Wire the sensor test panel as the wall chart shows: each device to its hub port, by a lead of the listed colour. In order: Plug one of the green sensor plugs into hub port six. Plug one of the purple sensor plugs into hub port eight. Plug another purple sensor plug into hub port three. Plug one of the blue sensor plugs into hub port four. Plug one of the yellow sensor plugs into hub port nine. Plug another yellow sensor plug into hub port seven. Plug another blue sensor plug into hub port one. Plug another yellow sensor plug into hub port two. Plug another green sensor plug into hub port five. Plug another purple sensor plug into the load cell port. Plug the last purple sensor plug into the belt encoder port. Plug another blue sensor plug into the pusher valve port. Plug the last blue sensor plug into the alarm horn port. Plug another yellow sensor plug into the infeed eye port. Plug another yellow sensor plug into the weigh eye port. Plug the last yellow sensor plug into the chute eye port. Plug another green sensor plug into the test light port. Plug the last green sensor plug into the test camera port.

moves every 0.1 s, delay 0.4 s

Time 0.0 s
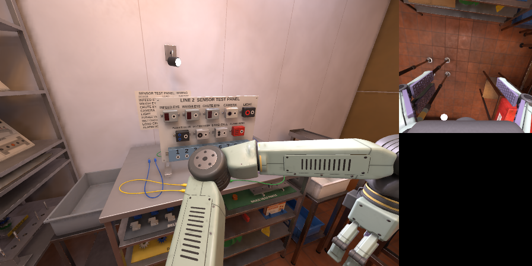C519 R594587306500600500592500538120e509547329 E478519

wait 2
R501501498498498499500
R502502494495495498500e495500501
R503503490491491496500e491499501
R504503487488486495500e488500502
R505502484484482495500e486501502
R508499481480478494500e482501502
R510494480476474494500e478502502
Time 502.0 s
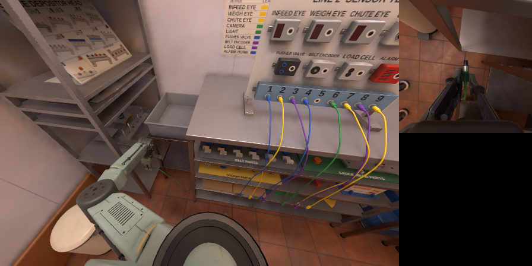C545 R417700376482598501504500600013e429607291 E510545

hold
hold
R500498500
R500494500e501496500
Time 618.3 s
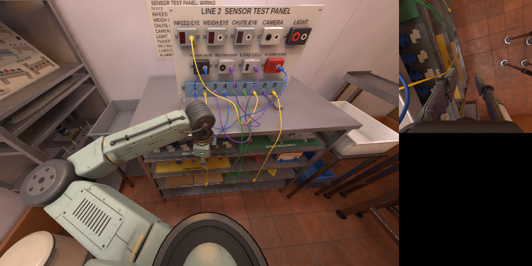C545 R508623336507599512478514403040e423580290 E510545

R504561511513516511500
R505561510515516512500
R505560509516515514500
R506560508516514516500
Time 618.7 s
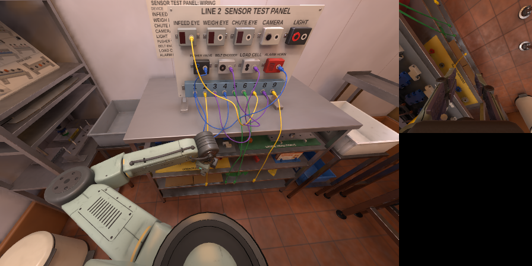C545 R510645339503597524455522414040e424588291 E510545

R508560506517512519500
R509559503519510521500
R512558498520509524500
R513552494520507525500e563557524
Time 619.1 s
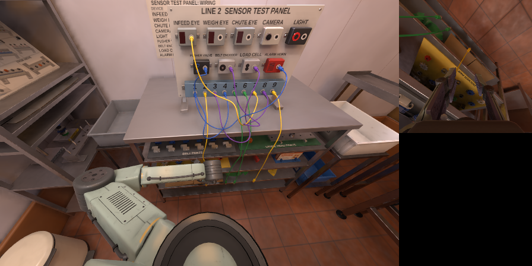C545 R513673343493589545429527435040e432600301 E510545

R515545490520504524500
R515538487518502522500
R512525489514501517500e547541495
R508515491509500512500e530528491
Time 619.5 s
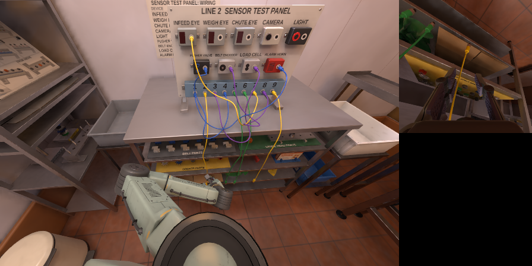C545 R516694344479573565415520450040e447614312 E510545

R504508495505499506500e515515493
R502504498502500503500
R501502500501500501500
hold
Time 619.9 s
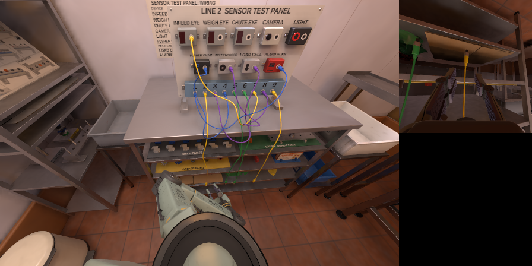C545 R523710339464546581409504458040e471635314 E510545

hold
hold
R497504504500500501488
R495508510499500502500
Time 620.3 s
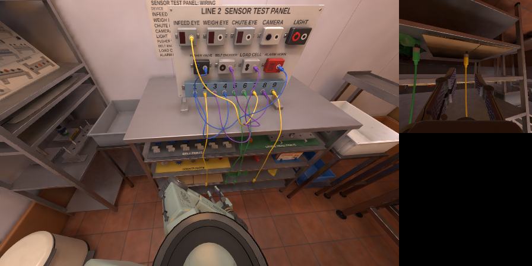C545 R524712338461539583409500458040e476640312 E510545

R491514517498500502500
R489517522498500502500
R488518524499500502500
R489515523499500502500
